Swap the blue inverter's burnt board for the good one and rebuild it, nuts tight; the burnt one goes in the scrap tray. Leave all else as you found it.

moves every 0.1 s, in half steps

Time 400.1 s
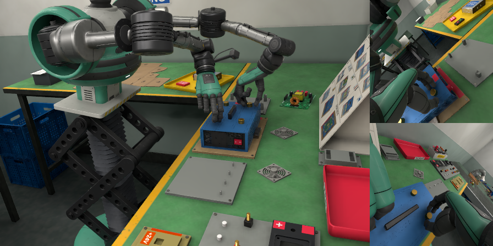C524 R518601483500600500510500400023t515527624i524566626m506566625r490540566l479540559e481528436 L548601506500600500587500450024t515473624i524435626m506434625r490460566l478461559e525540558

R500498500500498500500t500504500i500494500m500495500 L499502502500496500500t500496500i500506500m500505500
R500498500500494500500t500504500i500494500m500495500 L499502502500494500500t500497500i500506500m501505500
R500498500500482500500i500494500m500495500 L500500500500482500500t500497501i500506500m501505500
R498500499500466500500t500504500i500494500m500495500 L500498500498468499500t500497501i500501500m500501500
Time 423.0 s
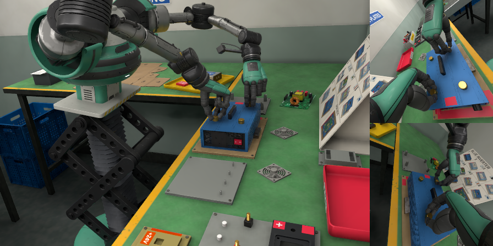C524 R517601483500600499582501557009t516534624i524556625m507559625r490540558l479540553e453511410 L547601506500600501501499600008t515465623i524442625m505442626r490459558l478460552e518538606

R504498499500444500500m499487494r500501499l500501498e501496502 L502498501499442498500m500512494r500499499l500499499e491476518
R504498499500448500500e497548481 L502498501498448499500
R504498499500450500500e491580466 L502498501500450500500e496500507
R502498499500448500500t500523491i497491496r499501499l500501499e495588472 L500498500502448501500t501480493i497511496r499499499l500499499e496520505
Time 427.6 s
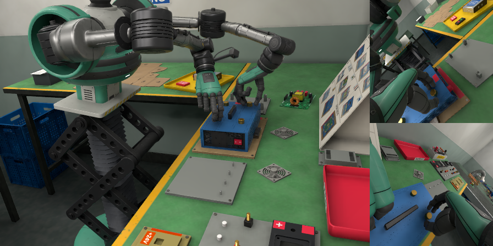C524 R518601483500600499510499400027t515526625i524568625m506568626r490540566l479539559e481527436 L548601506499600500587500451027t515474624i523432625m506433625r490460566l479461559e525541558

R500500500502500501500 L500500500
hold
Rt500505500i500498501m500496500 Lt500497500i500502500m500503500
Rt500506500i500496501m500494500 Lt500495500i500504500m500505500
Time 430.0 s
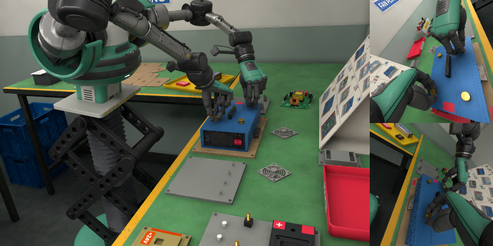C524 R518601483500600499564501577008t516534625i524557625m506558625r490542556l478541551e454508411 L548601506500600500474500597009t516465624i524440625m506442625r490458556l478458551e517535608

R503498503502456501500t502527489r499502499 L500500500500456500500t499483494i498508497m500509496r500498499e496512507
R503498503500448500500e497594474 L500500500500448500500t499481493i498509497m500510495e497532503
R503496503499426502500e511602489 L500500500500426500500t500478491i498510496m499511494e502550494
R501496502499404502500 L500500500500404500500t500476491i498511496m499512494
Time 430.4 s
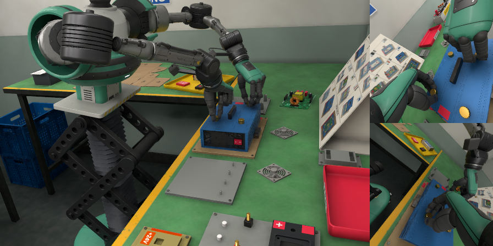C524 R518601483501600498531501595008t516534625i524557625m506557625r490543556l478541551e454526406 L547601506500600500440500580009t516466624i524440625m506441625r490457556l478458551e516540609

R501496502501390502500t500528488 L500498500500390500500
R501494502501388502500 L500496500501388498500t500477491
R501494504501406502500e562518552 L500496500501406498500
R501494504501430502500 L502496501501430498500
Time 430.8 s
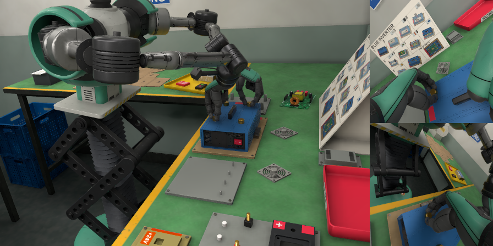C524 R518600482501600500461501592008t516535625i525558625m506558626r490543556l478541551e465536414 L547601506500600500402500521009t516465624i524441625m506442625r490457556l478458551e521545598

R501494504500460500500 L502496501500460500500
hold
hold
R501494504499500502500
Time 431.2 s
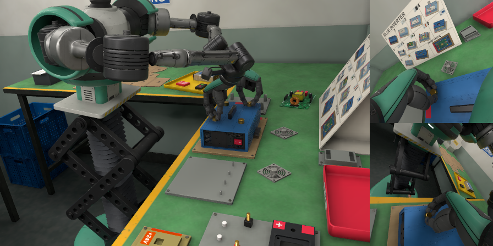C524 R518600482501600500445501584008t516535625i525558626m506558626r490543556l478541551e468536417 L547601506500600499400500503009t515466624i524441625m506442625r490457556l478458551e522547593

hold
hold
Rt499514495i498494498m500494497 Lt500488496i499505498m500506497
R501496504t500499500i500499500m500499500 L502500501t500499500i500501500m500501500
R501498504500502500500i500501500m500501500 L502500501502502501500t500501500i500499500m500499500
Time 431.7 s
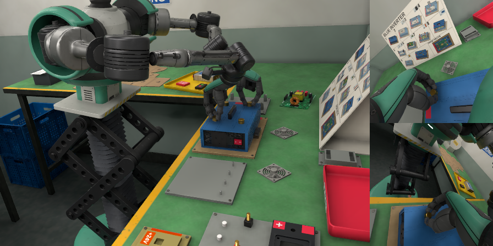C524 R518600483501600500445500584011t517533625i525559626m506559626r490543556l478541551e468536417 L548601506500600500400500503012t515468625i525441625m506441626r490457556l478458551e522547593

R501500504500506500500t500499500i500501500m500502500 L499502502502506501500t500501500i500498500m500498500
R499500502499520502500t499499500i500502500m500503500 L499502502500520500500t500501500i500498500m500498500
R499500502499538502500t499498500i500503500m500503500 L499502502500538500500t500501500i500497500m500497500e491488533
R499500502500570500500t498493499i500508499m500508499r500498504l500500502e453486458 L499500502502570501500t499506499i500494500m500492499r500502504l500501503
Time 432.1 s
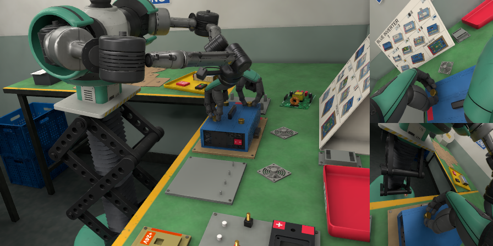C524 R518601483501600500461500592017t517530625i525562626m506562626r490543556l478541551e466536415 L548601506500600500402500522017t516470625i525438625m506438626r490457556l478458551e521546596

R498500499500598500500i499508499r500499503l500499503 L499498502501596502500i499495500m500494499
R497498497500608500500t499496500i499505500r500498507l501498506e433466451 L499498504499608502500t500504500i499496500m500496500r500502507l501502506
R498498499500606500500t499500500i499501500r500500504e445450466 L499498502499606502500r500500504l501501503e478474550
R500498500501594498500r500500504l500500503e463434484 L501498502498594501500r500500504
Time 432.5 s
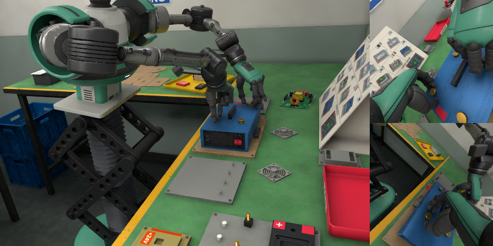C524 R518601483500600499532501595028t515525625i524568625m506568625r490541563l479539557e455529406 L547601506500600501441499581027t515475624i524433625m506432625r490459563l479460556e516541608

R500498500502578499500t500501500r500500502l500500502 L504498501498578501500l500500502
R498498499502568499500r500500502 L502500501498568501500r500500502
R498500501500566500500e488486497 L501500498499566502500
R497500503500570500500r500499501l501500501e491526489 L501498498500570500500r500501501l500500502
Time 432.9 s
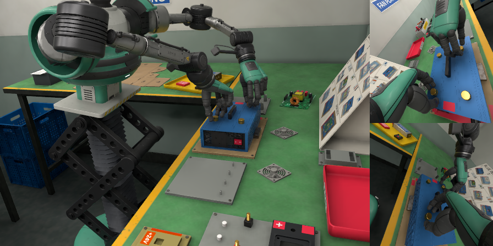C524 R518601483500600499572501569027t515526625i524568625m506568625r490541565l478539559e451519406 L548601506500600500485499599027t515475624i524433625m506432625r490459565l478461558e516540608

R500502500500574500500r500499501e494558486 L500498500500574500500r500501501
R502496499501580498500e504556495 L502496499500580500500
R502498499501594498500 L500500500501594502500
R505498497499610498500m500501501 L500500500499608502500
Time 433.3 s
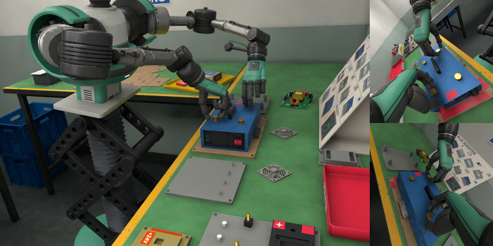C524 R517600483500600500599500517026t515526625i524568625m506567625r490540566l479539559e452530404 L548600506500600501543499590027t515475624i524433625m506432625r490460566l478461559e520543600

R507500498500618500500e579520553 L501500498499616502500
R502500501500618500500 L501502498500618500500e526504391
R499500502498618499500e590512580 L501500498502618501500e520486381
R497500503498618499500e582512587 L500498500502618501500
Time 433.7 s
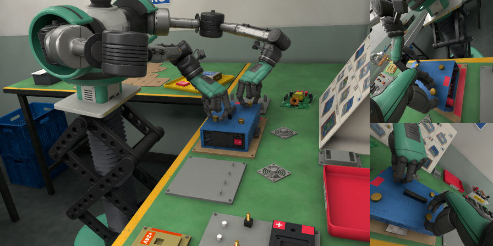C524 R518600483501600501580500440027t515526625i524568625m506568626r490540566l479539559e467534416 L548601506500600499595501531027t515475624i524433625m506432625r490460566l478461559e525545580

R497502503498618501500e575488591 L500498500502618499500
R499500502498614501500e563460590 L500498500502614499500
R500498500498596501500e544458574 L500498500502596499500
R499496502500570500500 L502498501502570499500e495482451
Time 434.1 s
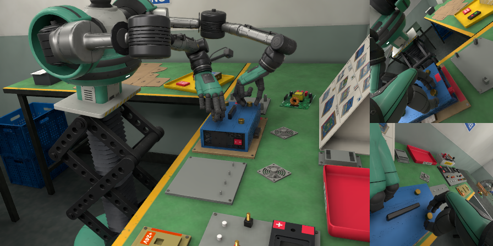C524 R518601483501600500520499402027t515526625i524568625m506568626r490540566l479539559e479529433 L548601506499600499592500461027t515475624i524433625m506432625r490460566l478461559e525542561

R498498501499538502500 L502498501502540499500
R498500501499514502500
R500500500
R500498500500500500500
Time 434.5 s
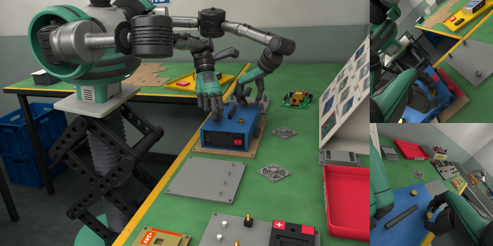C524 R518601483500600500510500400027t515526625i524568625m506568626r490540566l479539559e481530435 L548601506499600500587500450027t515475624i524433625m506432625r490460566l478461559e525540558

R500500500
Rt500506500i500496500m500495500 Lt500495500i500504500m501505500
hold
R499500498500498500500t500506500i500496500m500494500 L500500500501498498500t500495500i500504500m500505500
R500500500500496500500t500505500i500496500m500494500 L500500500501496498500t500496500i500504500m500505500
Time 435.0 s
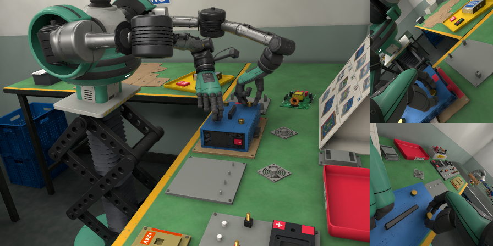C524 R518601483500600500510500401017t515532625i524564625m506563626r490540566l479539559e481530435 L548601506500600500587500451018t515470624i524436625m507437625r490460566l478461559e525540558

R500498500500486500500t500503500i500496500m500494500 L500498500500486500500t500496500i500504500m500505500
R500498500500472500500t500500499i500495500m500497499e494468492 L500498500500472500500t499496500i500504500m500500499
R501500498500446500500i500495500m500499499e487448486 L500500500500446500500i500504500m500499499e503504534
R500500500500416500500t500507498i499499499m500496498 L500500500498414499500t500495498i499502499m499505498
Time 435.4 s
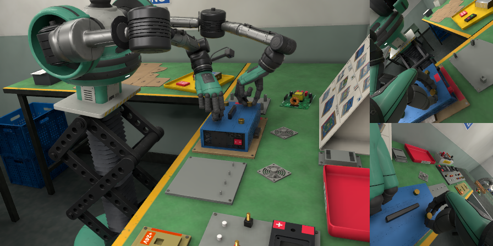C524 R518601483501600500529499404014t515531625i524559626m506560626r490540566l479539559e480525434 L548601506500600501595500469013t515467625i524440626m507437625r490460566l478461559e525541561

R500498500500394500500t501518495i499496498m500492497r500500498l500500498 L499500502498392499500t502487495i499505498m499511497r500500498l501500498e505506586
R500498500500384500500t502527491i498492497m499488495r500500497 L499500502498384499500t503481493i498509497m499513496r500500497
R501498498500382500500t502528489i498490496m499487494r500500497l501500497 L500498500498384499500t503480492i498510496m500511495l501500497
R502498499500384500500i498490496r500500497 L500500500498382499500t503478491i498511496m500512494r500500497e484500620
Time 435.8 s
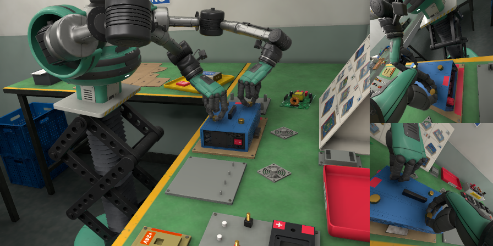C524 R517601483500600500588500452009t516534624i523559625m506558625r490540563l479539557e469518421 L548601506500600501590499544009t516465624i524441625m506441625r490460563l479460557e525543580

R502498499500384500500r500500497l501501498 L499500502498382499500t502476491r500500497l501500498
R502498499500384500500r500500497l500500498e423486442 L499498502498382499500r500500497l500500498e471482606
R502498499502394501500r500500497l500500498 L500498500498394499500r500500497l500500498
R502498499502412501500 L500498500498414499500
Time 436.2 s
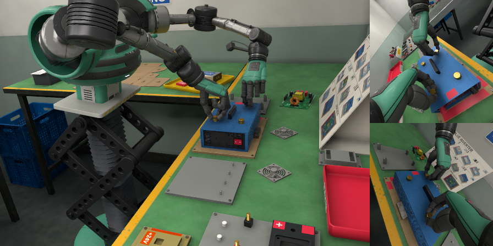C524 R517601483500600499596500529009t516535624i523559625m506558625r490540559l479540554e455515409 L548601506500600501532499595009t516465624i524441625m506440625r490460560l479460554e520540601

R504500501502428501500r500501498l500501498e485464502 L500498500498428499500r500499497l500499498
R504500501500434500500 L500500500501434498500e488476528
R504498501500440500500t500526490r500501498l500501498e502478509 L500498500500440500500
R504498501500446500500e497530487 L500498500500444500500r499499499l500499499
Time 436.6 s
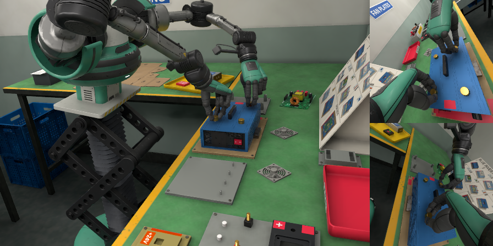C524 R517601483500600499572501569009t517534624i523559625m506558625r490541557l478541552e453509411 L548601506500600501486499599009t515465624i524441625m506440625r491459557l479459552e517536607

R504498501502448501500e493570471 L501500498500448500500
R504498501502448501500t499526489m500489495r499502499l500501499e495582474 L501500498500448500500e496512507
R503498503500438500500e503594482 L500500500500438500500t503477490r500498499l500499499e497536503
R503496503499418502500e519598497 L500500500500418500500e500548492
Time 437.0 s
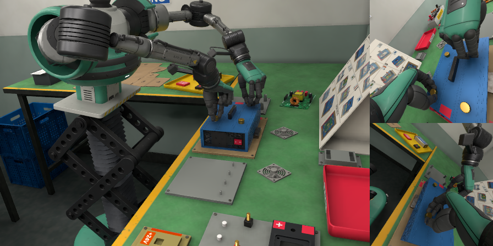C524 R518600483501600499542501591009t517534625i523558624m506558625r490543556l478542551e453524406 L547601506500600501450500587009t515465624i524441625m506440625r490458556l478458551e516538609

R504496501499400502500 L500498500500400500500
R501496502501388502500 L501498498498388499500
R501494502501390502500 L502498499499390498500
R501494504501410502500e562514552 L502496499501408498500
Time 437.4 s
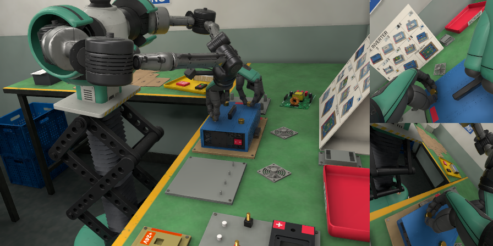C524 R518600482501600499471501596009t517535624i523559625m506558626r490543556l478542551e462536412 L547601506500600499405500532009t515465624i524441625m506440625r490457556l478458551e519544600

R501494504499436502500 L502496501500436500500
R501494504500466500500 L502496501502466501500
Rt497525489
hold
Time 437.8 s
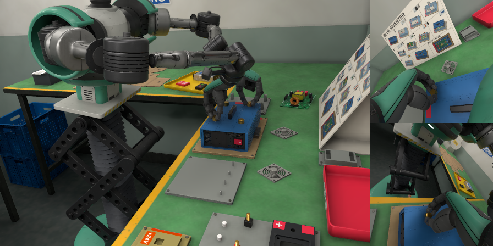C524 R518600482501600500445501583009t517535624i523559625m506558626r490543556l478542551e468537417 L547601506500600500400500503009t515465624i524442625m506440625r490457556l478458551e522546593

R501494504499500502500 L502496501500500500500
hold
Rt497523491i499491497m500489495 Lt503478491m499510495
Rt498510497i499496499m500495498 Lt501490497i499504498m500505498
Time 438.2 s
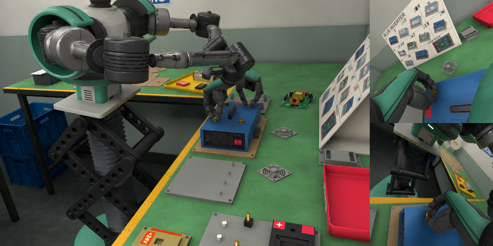C524 R518600482501600500445500583009t516535624i524559625m506558626r490543556l478542551e468537417 L547601506500600500400500503009t515465624i524442625m506440625r490457556l478458551e522546593

R501496504t500499500i499500500m499500500 L502498501t500501500i500499500m501500500
R499498504500502500500i499501500m499501500 L501500502t500501500m500499500
R499500504500504500500t500499500i500501500m500502500 L499502502502504501500t500501500i500498500m500498500e501494498
R499500502499514502500t499499500i500502500m500503500 L499502502502514501500t500501500i500498500m500498500e498490514
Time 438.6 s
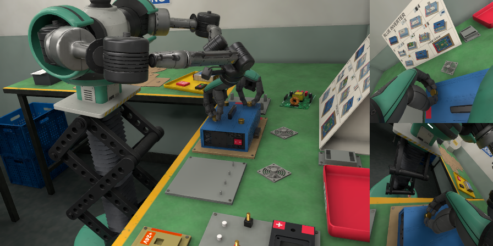C524 R518600483501600500446500584014t517532625i524561625m506560626r490543556l478542551e468537417 L548601506500600500400500504013t515468624i524440625m506439626r490457556l478458551e522546593

R499500502499530502500t499497500i500504500m500504500 L499500502502530501500t500503500i500496500m500496500
R500500500498560501500t498494499i500508500m500508500r500498504l501498504e462492465 L499500502499560502500t500506500i500494501m500494500r500502504l501502503
R498500499498592499500i500506500m500506499r500499504l500499503 L499500502499592502500t500506500l501503504
R498498499501608498500t499497500i500502500r500498507l501498506e430470446 L499500502499608502500t500503500i500496500r500502507l500501503
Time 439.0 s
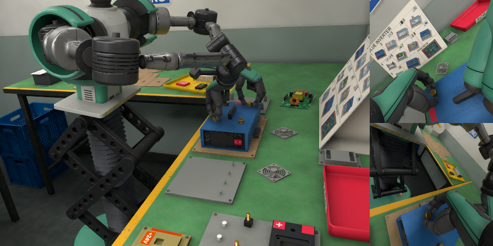C524 R519601483500600499481502598026t516526624i524568625m506567626r490541559l478541553e461536411 L548601506500600500409500541025t515473624i524434626m506433626r490459559l479460554e519544602

R498498499502610499500l500499503 L497500503499610502500r500500504l500501502e477470554
R500498500501600498500r500501503l500500503e455440475 L499498502499600502500r500500504l500500502e488456530
R500498500501584498500r500500502l500500502 L504496501498584499500e498456508
R500498500502572499500r500500502e487436503 L504496499498572499500r500500502l500500502
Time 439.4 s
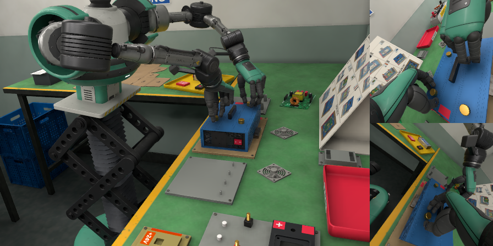C524 R518600483501600499548501588027t516525625i524568625m506568625r490541564l478540558e452525405 L547601506500600501456499590027t515474624i524432625m506432626r490459564l478460556e516537609

R498500501502566501500l501500501 L502500501499566502500r500500502
R498498501500566500500r500500501l501500501 L502498501499566502500l500500502
R498500501500568500500 L499500502499568502500r500501501
R500498500501570498500e508514502 L500498500500570500500
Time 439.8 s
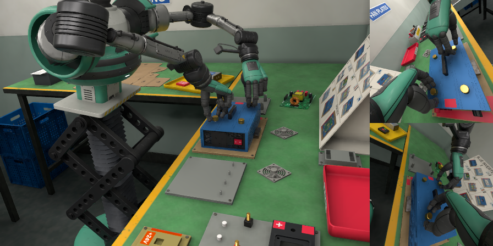C524 R517601483500600499582501558027t516525625i524568625m506568625r490541566l479540559e451519406 L548601506500600500501500600027t515474624i524432625m506432626r490459566l478460558e517538606

R502498499501580498500 L501498498500580500500l501500501
R502500499500598500500e543522524 L501502498502598501500e527522431
R505498497500614500500m500502501 L502498499499612502500l501501501
R504500501501618498500e581514559 L501498498499618502500
